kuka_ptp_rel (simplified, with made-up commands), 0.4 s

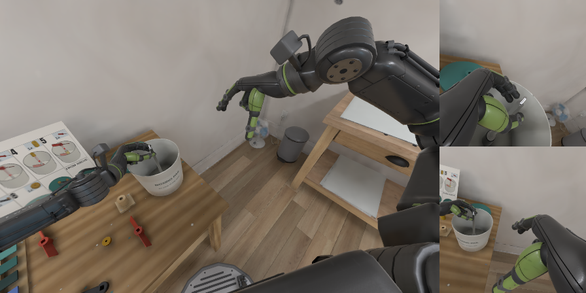R joints 97 65 -63 129 91 -70 60, 394 -135 396, 0 39 -92, 95 28 12, 96, tips 15 -12 123, 24 105 124, 6 106 125, -10 40 66, -22 39 59. L joints 58 59 -78 118 5 -40 146, 544 135 198, 43 -78 -46, -87 -49 1, 25, tips 15 -27 125, 24 -66 125, 7 -67 125, -10 -41 62, -22 -40 57. Torso joints 470. Base. Camera 101 -21 621, 68 -18 -71, -25 -97 0

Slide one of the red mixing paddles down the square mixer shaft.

R: PTP_REL {A1 -0.15, A2 0.11, A3 -0.08, A4 0.28, A5 -0.22, A6 0.16, A7 0.15}
L: PTP_REL {A1 12.94, A2 7.57, A3 -3.41, A4 3.72, A5 19.22, A6 3.88, A7 -12.64}
L: GRIP(26.7)
L: SET_thumb({thumb_x 0.0, thumb_y 1.1, thumb_z 0.0})
L: SET_index({index_x -0.1, index_y -1.5, index_z -0.1})
L: SET_middle({middle_x 0.0, middle_y -1.2, middle_z -0.1})
L: SET_ring({ring_x 0.0, ring_y -0.2, ring_z 1.7})
L: SET_little({little_x 0.6, little_y 0.0, little_z 0.5})
SET_torso({t1 1.7})
